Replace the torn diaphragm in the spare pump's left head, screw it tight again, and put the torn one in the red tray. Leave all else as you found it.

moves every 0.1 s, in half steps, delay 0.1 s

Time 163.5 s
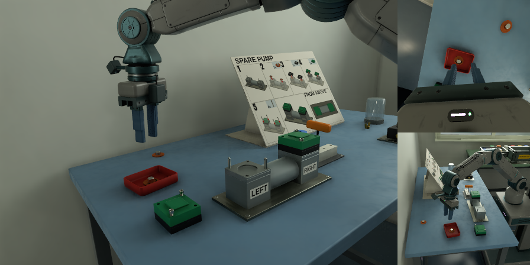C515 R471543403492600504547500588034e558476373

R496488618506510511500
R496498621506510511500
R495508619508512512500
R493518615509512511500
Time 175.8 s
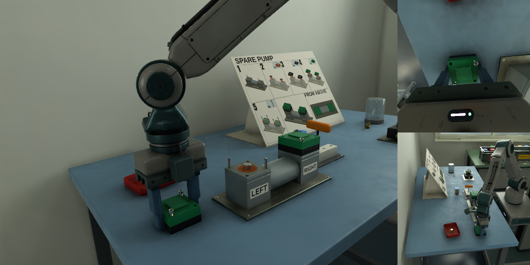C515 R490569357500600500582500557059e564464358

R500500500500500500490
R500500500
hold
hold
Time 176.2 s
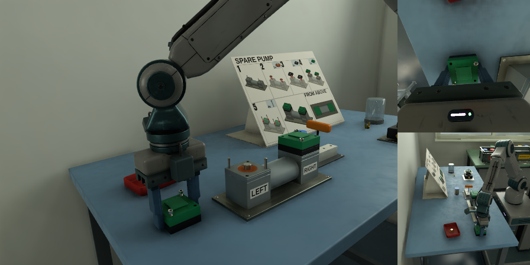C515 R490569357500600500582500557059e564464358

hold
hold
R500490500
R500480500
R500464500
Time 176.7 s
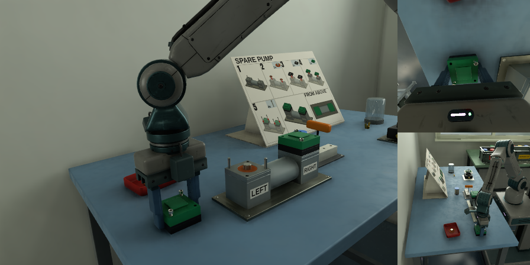C515 R490569357500600500582500557059e564464358

R501458501
R501462501
R503474500
R500486500
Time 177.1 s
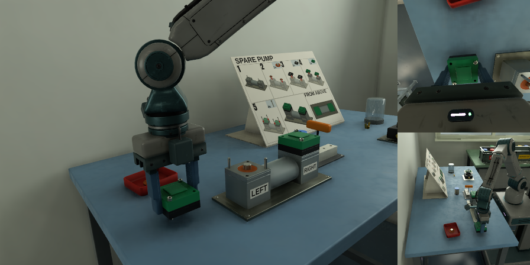C515 R490562357500600500582500557059e567461357

hold
hold
hold
hold
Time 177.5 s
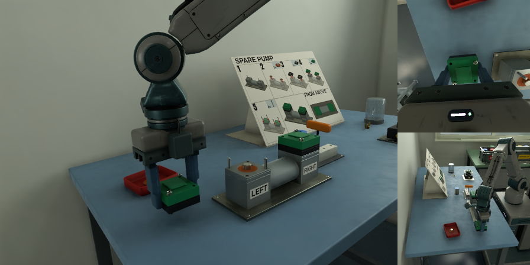C515 R490560357500600500582500557059e568461357

R501484499
R506464500
R519436506
R536420516
R562428526
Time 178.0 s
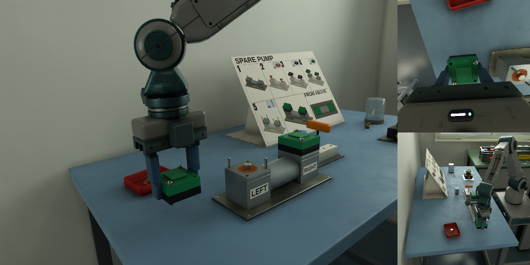C515 R491554358500600500582500557059e571458355

R585448534
R598472540
R601486543
R593498538
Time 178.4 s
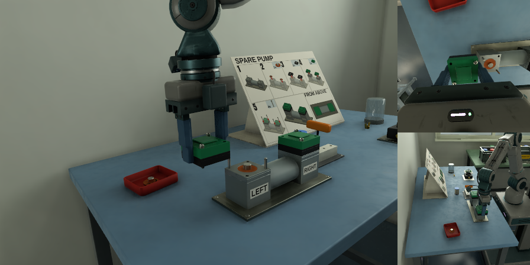C515 R506543364499600500582500557059e587450352

R575502530
R548504519
R523506510
R509506502
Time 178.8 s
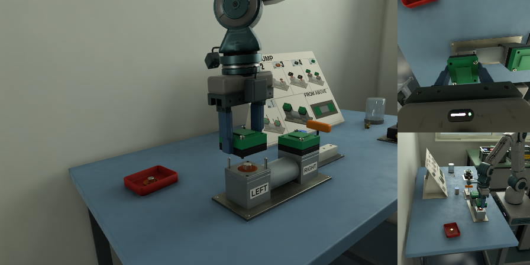C515 R521543370500600500582500557059e597446347

hold
hold
hold
hold
R500506500
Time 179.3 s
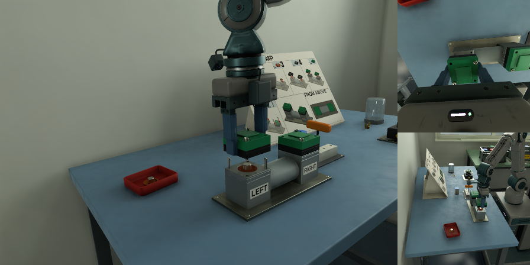C515 R522544370500600500582500557059e598445347

R500512500
R500514500
R501512501
R501510501
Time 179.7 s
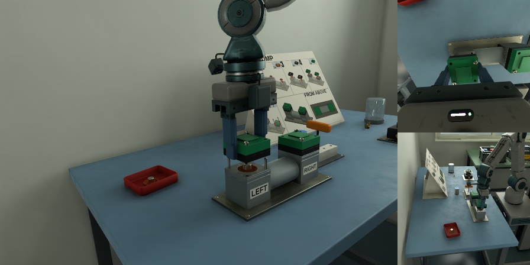C515 R522546370500600500582500557059e597446348

R500508500
R500506500
R500508500
hold
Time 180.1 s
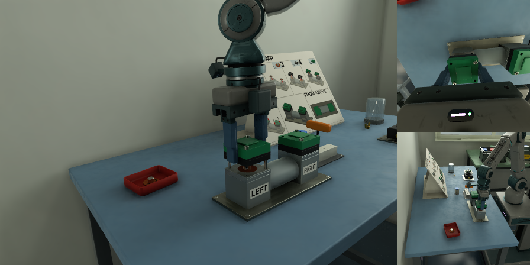C515 R522548370500600500582500557059e596446348

hold
hold
R500502500
R500504500
R500510500
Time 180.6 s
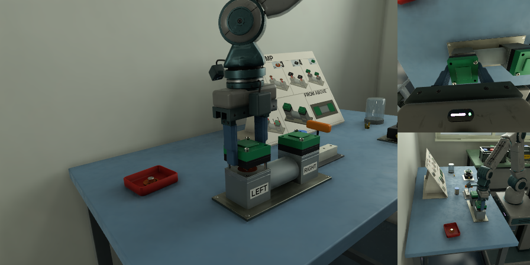C515 R522549370500600500582500557059e596446349

R500514500
R500518500
R500514500
R500510500
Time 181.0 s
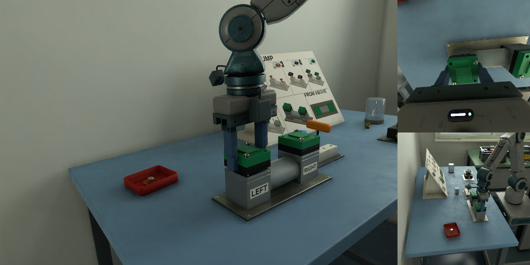C515 R522552370500600500582500557059e595447350

R500506500
hold
hold
R500504500500500500518
hold
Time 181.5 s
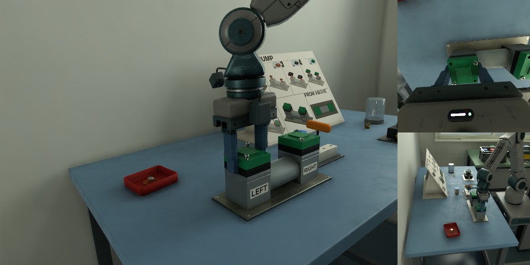C515 R522552370500600500582500557059e594447350

hold
R501500501
hold
hold
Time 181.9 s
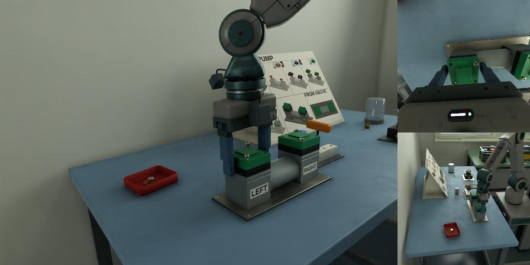C515 R522553370500600500582500557077e594447350

R500500500
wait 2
R500488500
R500474500
R500452500
R506436503499500501466
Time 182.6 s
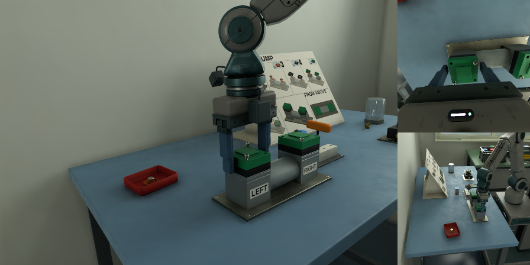C515 R522551371500600500582500557077e595447349

R527434524
R556446548499502499500
R576468568
R583486575
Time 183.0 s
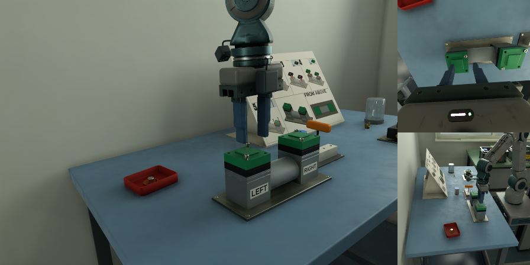C515 R528539375500600500583500556043e602444345

R586498578
R586502578500502500500
R588502576
R588502576
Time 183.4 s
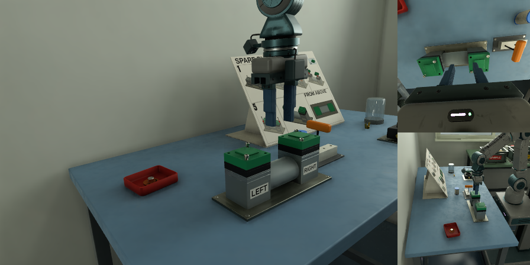C515 R544537390500600500583500556043e609443342

R586502578
R585502576
R576502568
R565504556500502500500
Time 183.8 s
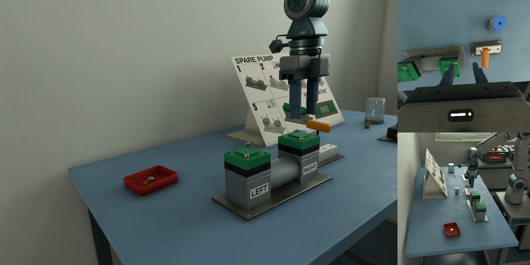C515 R562538405500600500583500555043e611443343

R542508537
R521510522
hold
R501502501
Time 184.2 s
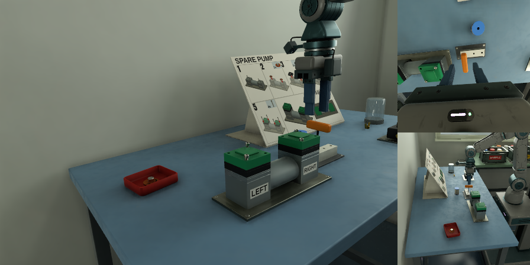C515 R571539414500600500584501555043e612443345

hold
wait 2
R503516497503498500500
R504534493504498501500
R504556493506496503500
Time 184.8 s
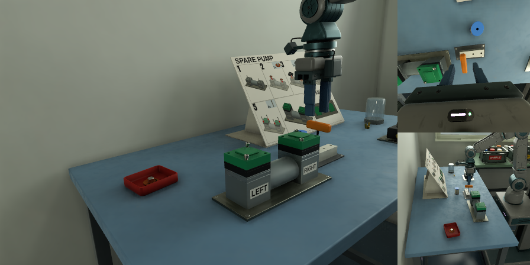C515 R571540414500600500584500555043e612443346

R501568499504496504500
R499568501
R499554501
R500536500
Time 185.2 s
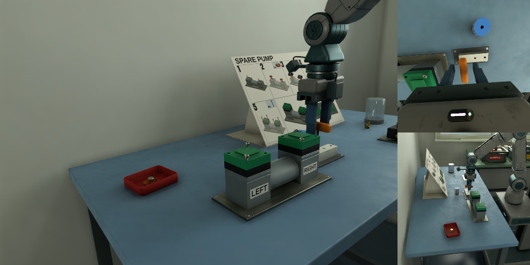C515 R572553413498600503582500557043e610444349

R501522501
hold
hold
R500500500
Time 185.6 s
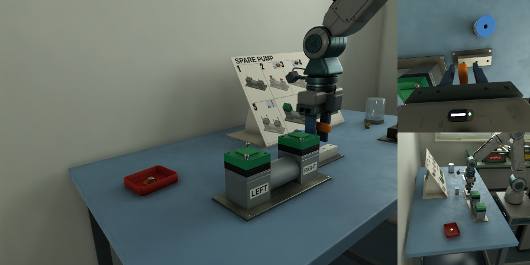C515 R572558413498600503582500557043e609445353

R500500500503500500460
R500500500503500500460
R500498500500500500474
R500500500
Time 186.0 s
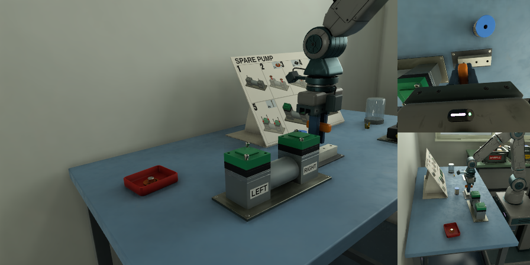C515 R572558413498600504582499557015e609444352

hold
hold
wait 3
R500494500
R500488497
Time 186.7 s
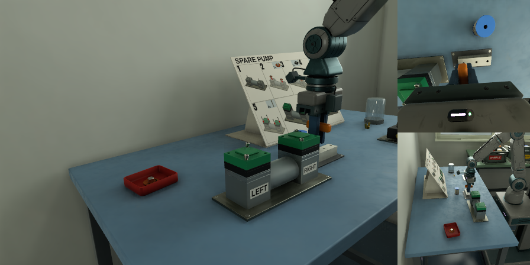C515 R572558413498600504582499557015e609445352

R500480497
R500470497
R500452497
R501436496
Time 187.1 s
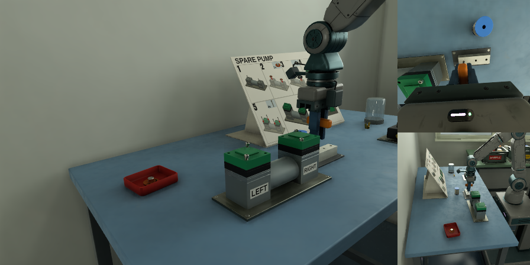C515 R572554413498600504582499557015e610444350

R503438497
R503448500
R501466499
R500478500
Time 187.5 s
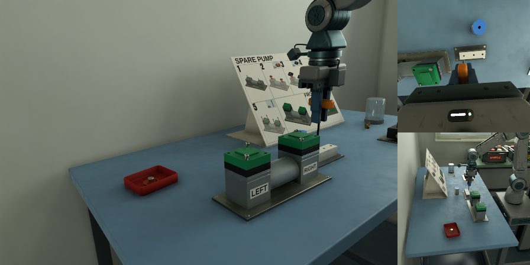C515 R572543413498600504582500557015e613443344

R500490500
hold
hold
R500486500500486500500
